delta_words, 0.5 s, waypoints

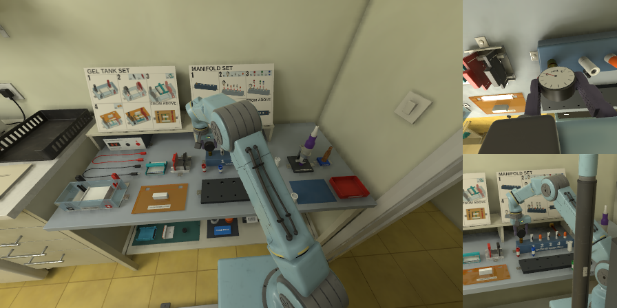R -129 524 592, 0 100 0, 98 0 18, 49. Base. Head -4 44. Camera 636, 0 70 72, 100 0 0

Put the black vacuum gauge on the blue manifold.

R right 10 up 1 away 27 cw 64 close 10 B500500500
